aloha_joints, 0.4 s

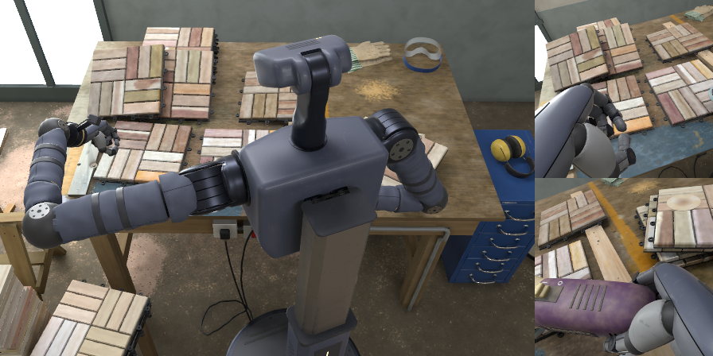R joints -6 36 -69 137 -43 -96 145, 305 -109 147, 56 43 -71, 49 -86 -14, 41, tips 13 10 127, 19 73 126, 2 60 128, -12 58 122, -27 61 109. L joints 42 87 -46 99 122 -54 -12, 472 380 323, -16 -44 -88, -94 34 0, 0, tips 18 -37 106, 19 -56 108, 6 -44 74, -10 -40 66, -21 -39 60. Torso joints 826. Base. Camera -650 366 1380, 62 -24 -75, -36 -93 1
[0.725, 1.521, -0.808, 1.726, 2.136, -0.940, -0.218, 0.00, 0.018, -0.037, 0.106, 0.019, -0.056, 0.108, 0.006, -0.044, 0.074, -0.010, -0.040, 0.066, -0.021, -0.039, 0.060, -0.098, 0.621, -1.206, 2.392, -0.750, -1.672, 2.528, 0.43, 0.013, 0.010, 0.127, 0.019, 0.073, 0.126, 0.002, 0.060, 0.128, -0.012, 0.058, 0.122, -0.027, 0.061, 0.109, 0.826, 0.000, 0.000, 0.000]

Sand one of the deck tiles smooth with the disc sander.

[0.871, 1.528, -0.967, 1.726, 2.149, -0.929, -0.228, 0.00, 0.018, -0.037, 0.107, 0.019, -0.056, 0.107, 0.006, -0.044, 0.075, -0.010, -0.040, 0.066, -0.021, -0.039, 0.060, -0.523, 0.627, -1.037, 2.373, -1.053, -1.594, 2.743, 0.27, 0.023, 0.032, 0.126, 0.021, 0.053, 0.121, 0.004, 0.049, 0.123, -0.012, 0.058, 0.122, -0.028, 0.061, 0.109, 0.827, 0.000, 0.000, 0.000]
